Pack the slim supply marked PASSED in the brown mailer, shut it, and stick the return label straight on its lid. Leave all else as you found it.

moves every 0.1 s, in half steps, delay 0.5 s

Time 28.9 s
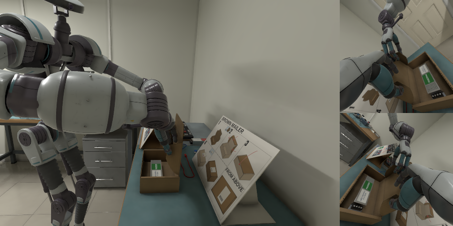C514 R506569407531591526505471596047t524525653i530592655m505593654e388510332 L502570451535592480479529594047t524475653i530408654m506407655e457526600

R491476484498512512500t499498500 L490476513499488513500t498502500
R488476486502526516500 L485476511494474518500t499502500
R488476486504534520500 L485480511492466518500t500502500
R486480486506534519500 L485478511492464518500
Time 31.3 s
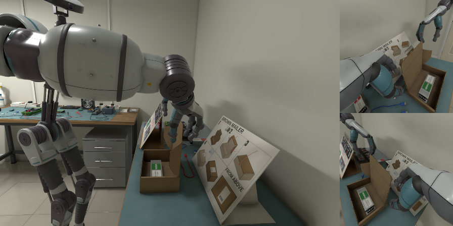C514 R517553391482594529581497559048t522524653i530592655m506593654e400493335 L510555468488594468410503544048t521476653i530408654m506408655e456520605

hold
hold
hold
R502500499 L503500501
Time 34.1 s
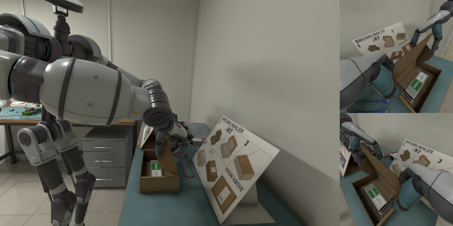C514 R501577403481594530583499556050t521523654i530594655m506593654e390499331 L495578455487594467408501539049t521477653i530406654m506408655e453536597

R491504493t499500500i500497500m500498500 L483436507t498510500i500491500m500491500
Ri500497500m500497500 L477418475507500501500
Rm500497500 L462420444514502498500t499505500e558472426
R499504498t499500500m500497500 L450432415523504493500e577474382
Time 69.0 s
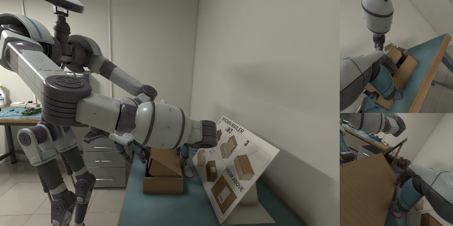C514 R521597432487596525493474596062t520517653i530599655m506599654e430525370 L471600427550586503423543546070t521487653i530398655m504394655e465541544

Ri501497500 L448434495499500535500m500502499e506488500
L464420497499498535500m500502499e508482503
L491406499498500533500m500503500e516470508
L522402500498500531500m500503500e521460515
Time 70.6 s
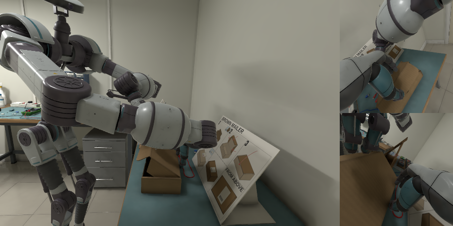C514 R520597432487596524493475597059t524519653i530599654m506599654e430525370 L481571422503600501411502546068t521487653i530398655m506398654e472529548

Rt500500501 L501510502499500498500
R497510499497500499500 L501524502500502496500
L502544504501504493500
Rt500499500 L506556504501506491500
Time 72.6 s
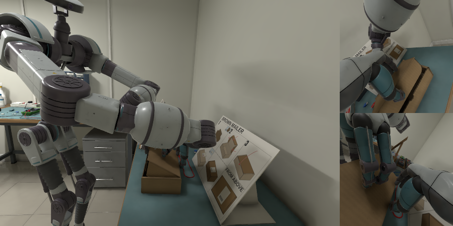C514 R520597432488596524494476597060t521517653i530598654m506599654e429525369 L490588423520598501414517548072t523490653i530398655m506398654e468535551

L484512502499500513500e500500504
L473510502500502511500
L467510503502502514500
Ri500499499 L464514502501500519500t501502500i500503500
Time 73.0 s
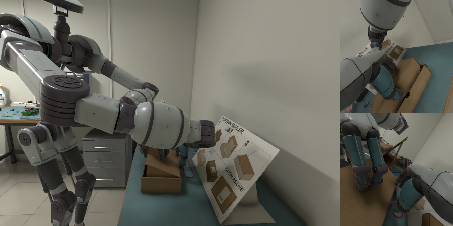C514 R520597432488596523494476597060t521518653i530598655m506599654e429525369 L488591423527596501416523548069t521487653i530398655m506398654e467538551

L470520501500500515500t501505501
Rt501500499 L478524500t501505501i500504500
L487518501
L491508499501500502500t501501500
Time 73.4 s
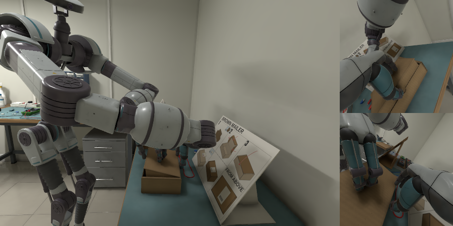C514 R520598432487596523493476597060t521517654i530598655m506599654e429525369 L485594423520598500414517548064t520482653i530396655m506398654e467538552

Ri500501500 L497480499
L500456500e514476497
L502444499i500499500e518470497
L500454500i500498500e514476497
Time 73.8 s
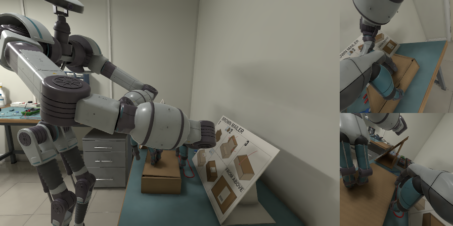C514 R520598432487597523493476597060t521518653i530597654m506599654e429525369 L478597424511599500413510549067t521486653i530398655m506398654e465542552

L500474500
hold
hold
Rt501501501
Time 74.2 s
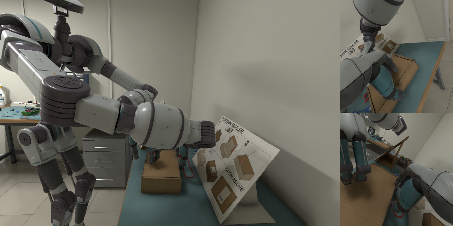C514 R520598431487597523493476597060t521518653i530598654m506599654e429525369 L477592424511599500413510548067t521486653i530400655m506398654e467538552

hold
Lt500501500i500499500
Lt500505501i499493501m500510497
Rt501500500 Lt500514501i496485501m501528482
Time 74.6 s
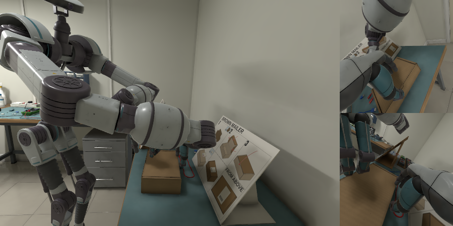C514 R520598432487597523493476597060t521518653i530598654m506599654e429525369 L477587424511599500413509548068t521486653i530398654m506398654e468537551

Lt500522500i493478499m502544455
Lt500521498i493481497m502533449
Lm502516466
hold
Lm500501493
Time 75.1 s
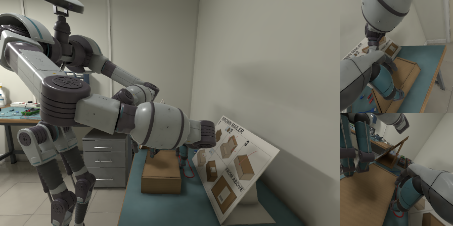C514 R520598432487597523493476597060t521518654i530598654m506599654e429525369 L477587424511599500413509548071t521492654i528390656m506412648e468537551

hold
R500500496503502501500t500503499i500498500m500498500 L501498502502502499500t500494501i500509502
R507496484507506501500t500506499i500494500m500494500 L503496507507510495500t500490501i500512502
R513490469512514504500t500509500i500491500m500491500 L508494514514520492500t500489501i500513501
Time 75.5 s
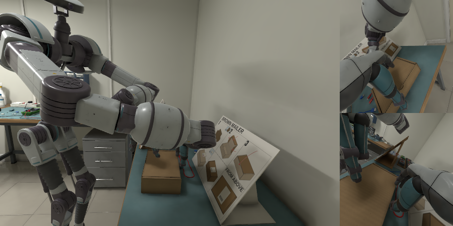C514 R520598432487597523493476597060t521518654i530598654m506599654e429525369 L477587424511599500413509548084t521513652i521371653m509446598e468537551

R519482451515520505500t500510500i500490500m500490500 L515490522520530490500t500489500i500511500
R518480445518524506500t500510500i500490500m500490500e482502482 L523486530525536488500t500490500i500510500
R511480448509526507500t500509500i500489500m500489500 L532482536527540487500t500489500i500510500
R502482458499526507500t500509500i500490500m500489500 L538480541529540486500t500489500i500511500e526424531
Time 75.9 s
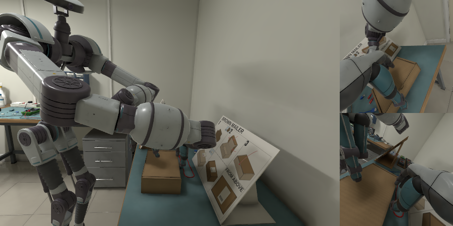C514 R520598431487596525495474596055t521521653i530595654m506596654e429525369 L478587424512599502414509551074t521507653i521379655m508445593e468536552

R492484471488526507500t500508500i500496500m500495500 L544478545530540488500t500489500i500511500
R484486476483526505500t500502500i500497500m500496500 L550474549530540488500t500490500i500511500
R479486481479526507500t500503500i500498500 L555474551528540489500t500490500i501510500
R479486481479526507500t500504499i500497499m500498499 L561474555529540490500t500491500i501511500e511424543
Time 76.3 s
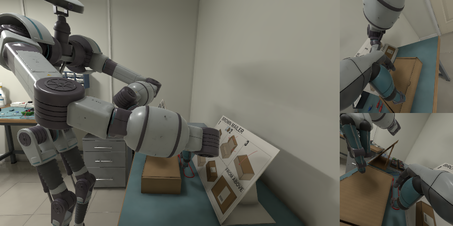C514 R524593421488593536511465593030t522533653i530582654m506583654e426526365 L482584430523596514430506571054t521494653i521393655m508445593e472526556

R483484481479526507500t500499500i500501500m500499500 L564476556529540490500t500491500i501511500e509422542
R483484479479526507500t500501500i500501500 L568474556529540490500t500490500i500507500
R483486479479524507500t501509498i500495499m500497499e477452464 L569478558529540492500t500490500i500505500
R483486479479524507500t502519494i499488496m500494497e481450469 L571480557529540492500t500500499
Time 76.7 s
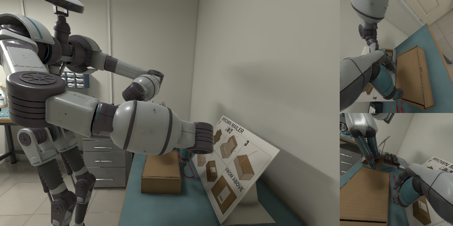C514 R522591416489595529527474593017t522539653i530577654m506576654e420522357 L491580439536590524450497587036t521482653i522406655m508446593e475514561

R485486478479526507500t499498501i500501501m500501501 L572484559529540492500t501491498i502513497m500500497
R483486479480526508500i500505502 L571488557529542492500t500499500i500502500m501500500
R483486481478524509500t499490503m500504502 L571494557529542492500t500498501m500500501
R485486480477524507500 L568498554529542492500t500500501i500499500m500500501e496448517
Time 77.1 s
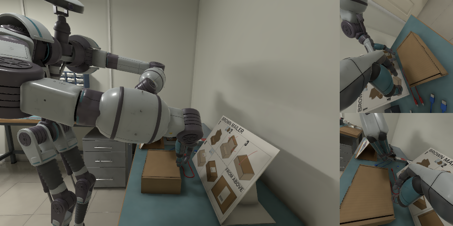C514 R517588411488598515547492588012t522542653i530575654m506574654e411512346 L507574452552580529479479595017t521469653i523417655m508446593e477495572

R485484480477526507500 L568502554530540494500t501486496i502513496m500500497
R485486478479526507500 L567504553528540495500t500498500i500498501m500501500
R485486478479524507500 L562512550528542495500i499494502m500500501
R486488482481520506500e501464497 L559518549527542493500
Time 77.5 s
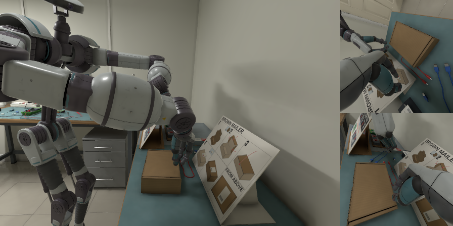C514 R514585406484599503562508578012t521542653i530574654m506575655e408503341 L522571464565571527505460591011t522466653i523422655m509446593e476484578

R492492490487514505500 L558522547527542493500
R498496494493506503500 L555526544527544493500
R497502499 L550534542528544495500
L549536540527544493500e504494490
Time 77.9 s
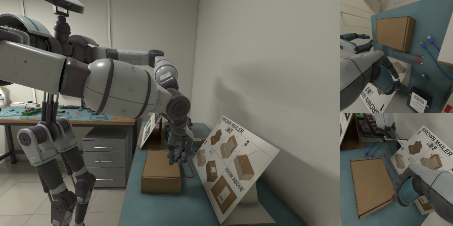C514 R510583401478597492574522564013t521541653i530575654m506575655e407495339 L536572474575562520528442577006t522461653i524423655m509446592e475476580

R502496499500500500500 L546538537527544493500
R500500500 L540546535527544493500
L535552533526542494500e502530495
L534552531524540495500e500544504
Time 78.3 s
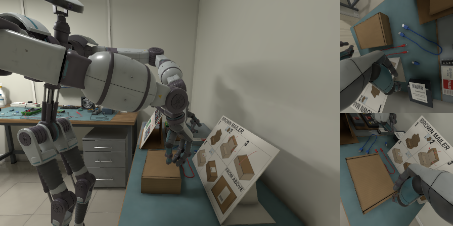C514 R509582400475596487577528557013t521541653i530575654m506575655e408492339 L547577483583556507545428553009t521463653i523421655m509446593e475474580

L525544524520534496500e501540502
L518534517514524497500
L509514507507512497500
hold
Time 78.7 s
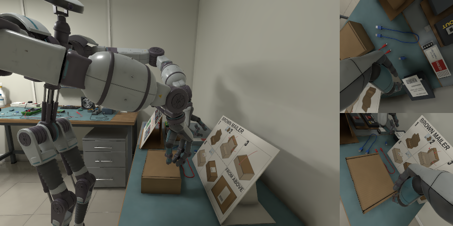C514 R509581399475596487577528557013t521541653i530575654m506575655e408492339 L556586489585552491552418523009t521463653i523421655m509446593e476476578

hold
hold
L505510502
L512520504
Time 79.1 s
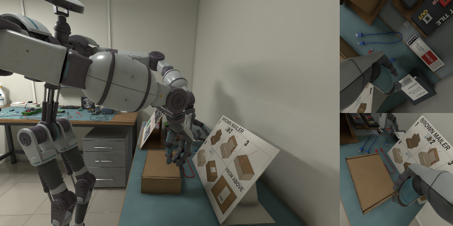C514 R509581400475596487577528557013t521541653i530575654m506575655e408492339 L560593493584551481553415505010t521463653i523421655m509446593e476482578

L521526504
L529522503t500497500i500502500
L531512502t500494500i501506500
L529506501
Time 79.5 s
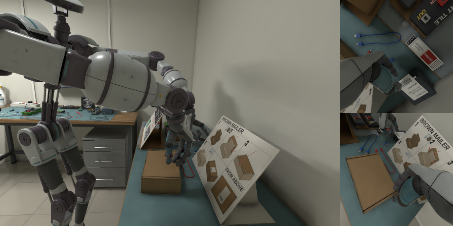C514 R509581400475596487577528557013t521541653i530575654m506575655e408492339 L560593493584551481553415504010t521463653i523421655m509446593e476482578

L518502501t500495500i501506500
L508502503t500496500i501506500
L501500502t499496500i500506500
Lt499495500i500506500
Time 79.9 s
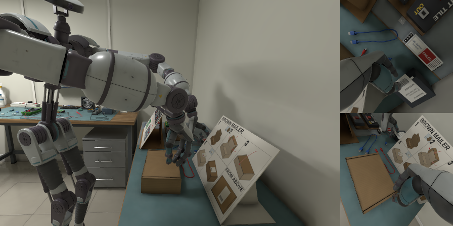C514 R509581400475596487577528557013t521541653i530575654m506575655e408492339 L566597493584551481553415504006t522461653i524423655m509446593e477486575

Lt500495500i500505500
Lt500495500
Lt501497499i501505499
Lt501493497i501507498m500500497
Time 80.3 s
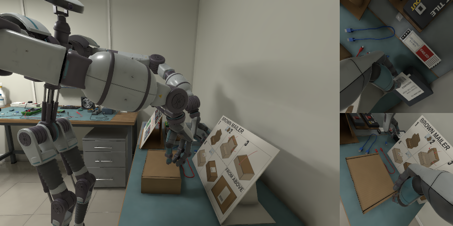C514 R509581400475596487577528557013t521541653i530575654m506575655e408492339 L568598494584551481553415504000t522455653i525430655m509446593e477487574

Lt501490496i501510497m500501496
Lm500500496
L500494500i501508497m500500496
L500486500t501491497m500500496
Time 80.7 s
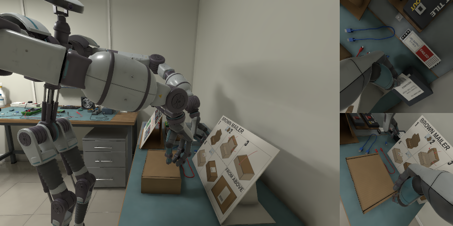C514 R509581400475596487577528557013t521541653i530575654m506575655e408492339 L568598494584551481553415504000t521452654i525434655m509446593e477487575

L498472501t501490497m500500496e500476504
L497456499
L496434500t501491497m500500496
L496422500
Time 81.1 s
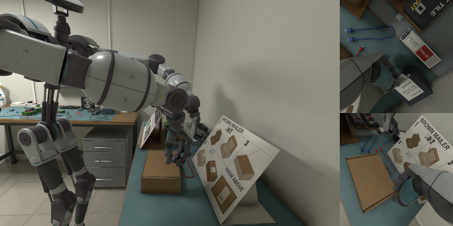C514 R509582400475596487577528557013t521541653i530575654m506575655e408492339 L568597494584551481553415504000t521452653i525436655m509446588e477487575

L496430500m500500496e493458516
L497450499e495468509
L502472499t503492498m500499498e498482505
Le501496502
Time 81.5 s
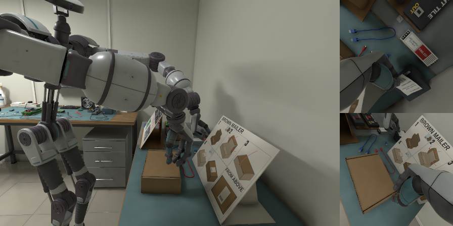C514 R509581400475596487577528557013t521541653i530575654m506575655e408492339 L568589494584551481553415505000t521451653i525436655m509446583e476481577

hold
hold
R500498500
hold
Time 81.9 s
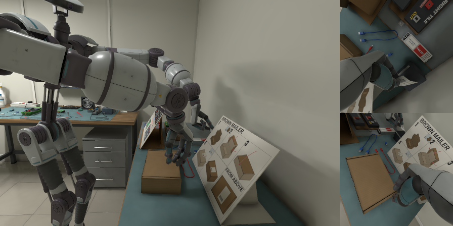C514 R509581400475596487577528557013t521541653i530575654m506575655e408492339 L567578494584551481553415504000t520450652i525436655m509446580e475475579

hold
L497500499
hold
hold
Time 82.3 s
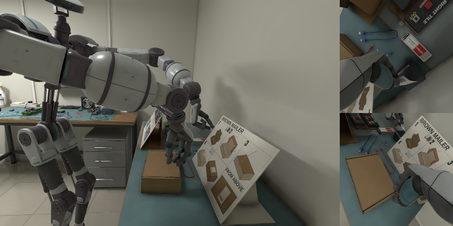C514 R509581400475596487577528557013t521541653i530575654m506575655e408492339 L567578494584551481553415504000t520450653i525435655m509445579e476475579

hold
L481486501503496501500t504492497m500499499
L457470500504490500500
L429448495509486501500e493444505
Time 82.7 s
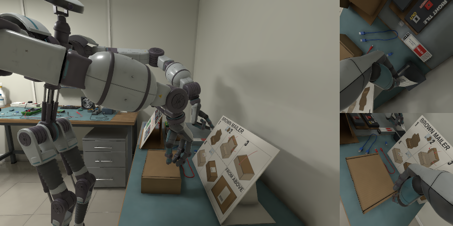C514 R509582399475596487577528557013t521541653i530575654m506575655e408492339 L567578494584551481553415504000t520450653i525435655m509445579e475475579

L409438483512482502500e494436492
L405432463512482504500e499436472
L409438442512484504500e505446455
L417452424510488503500e510458435
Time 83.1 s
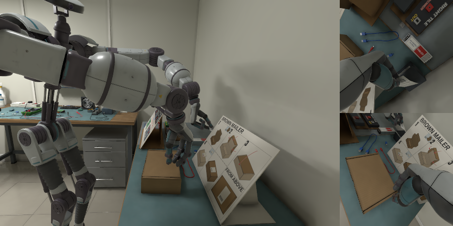C514 R509582400475596487577528557013t521541653i530575654m506575655e408492339 L563575494584552484553415505000t520450652i525436655m509444578e475472581

L424460410507490501500e512466424
L431468401e512472417
L431482396t505492498e513484410
L431494394501502502500e511494411
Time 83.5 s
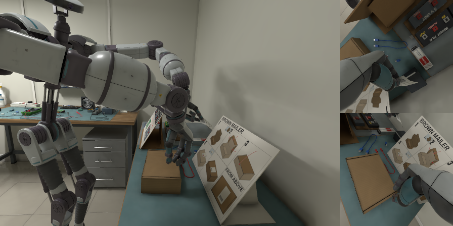C514 R509581400475596487577528557013t521541653i530575654m506575655e408492339 L544562488585553497553416504000t520451652i525436655m509444578e474460577

L434498393498504501500e509500412
L433512395496508502500e507508417
L433524400496510502500e507518422
L431528405493512499500e508534436
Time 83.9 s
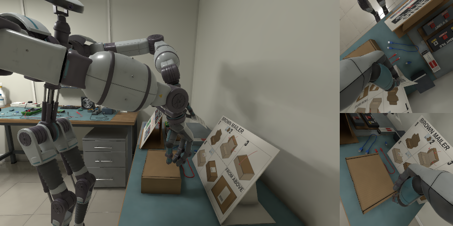C514 R509582400475596487577528557013t521541653i530575654m506575655e408492339 L530556470584554503554416504000t520451652i525436655m509444578e477454561

L427538411493514499500e511562452
L421554422491518499500
L424554430490518497500
L421562439490520497500
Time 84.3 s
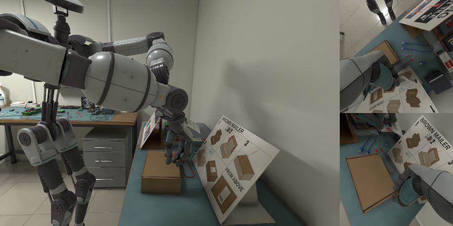C514 R509582399475596487577528557013t521541653i530575654m506575655e408492339 L516558448584554498554416503000t520451653i525436655m509444578e478455544

L421570450491518499500
R501502502 L443570467491514499500
R504504505 L467566483494510500500
R511512515 L487554495e502554499
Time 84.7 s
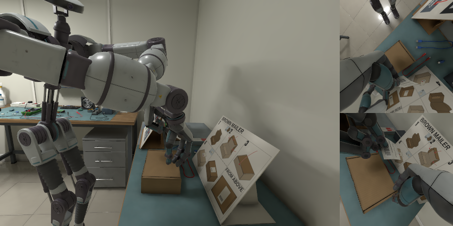C514 R509581400475596487577528557013t521541653i530575654m506575655e408492339 L501567431584553487553415502000t520451653i525436655m509444578e480466533

R516518524 L496538500e502558510
R512514519 L501522502500500500500e503544512
hold
hold
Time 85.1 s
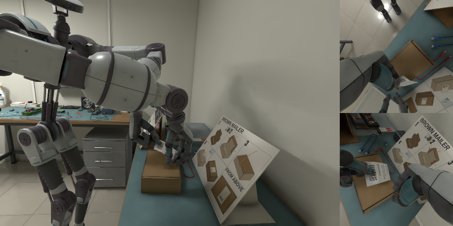C514 R509582400475596487577528557013t521541653i530575654m506575655e408492340 L489581422582551476553415501000t520451653i525436655m509444578e480477527

R499498498
Lt506491498i501507498
R499504507 L500504500498498501500
R495508519 L500508500494494500500
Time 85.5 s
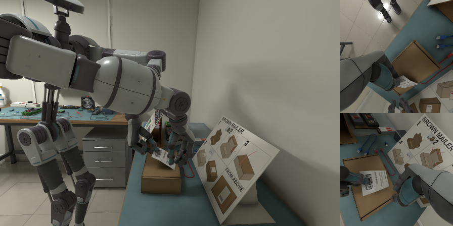C514 R511584403475596487577528557013t521541653i530575654m506575655e411494342 L489586423582551475553415501000t520451653i525436655m509444578e481485529

R488512535 L498514501487488499500
R484516550 L494520502482484499500
R480520558e513502512 L494520502478482498500
R482522557 L494520500480482498500
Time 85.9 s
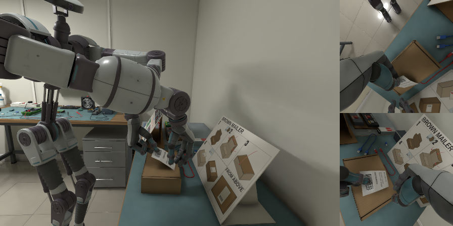C514 R511584403475596487577528557013t521541653i530575654m506575655e411494342 L488586422582551475553415501000t521451653i525435655m509444578e480485529

R486524545 L496516500484486498500
R492530523 L497512499491492499500
R496532506 Lt503496499i501504499
R500526500 Lt499500500i500501500
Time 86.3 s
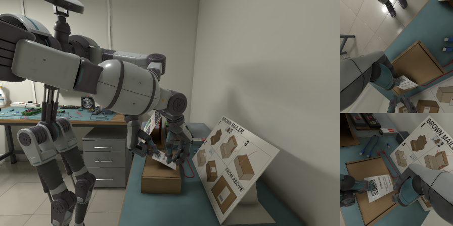C514 R508588412475596487577528557013t521541653i530575654m506575655e413495343 L488589423585548479552416516000t521451653i525435655m509444578e480492532

R498522501 Lt500501500i500499500
hold
L501498502t501500500i500498501
R499508498i500502501 Lt501500500i499497501
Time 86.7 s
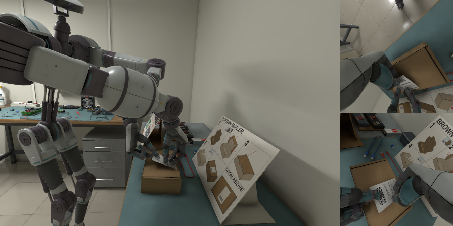C514 R506593418475596487577528557013t521541653i530575654m506575655e415497345 L487592423587546481550417526000t521451653i525435655m509444578e480497534

Ri500503501m500502501 Lt501504499i498490501m500500501
Rm500503501 Lt501508500i498484500m500501506
Ri501505501 Lt500511500i498482497m500501507
Rm500504501 Li498480496m500500507
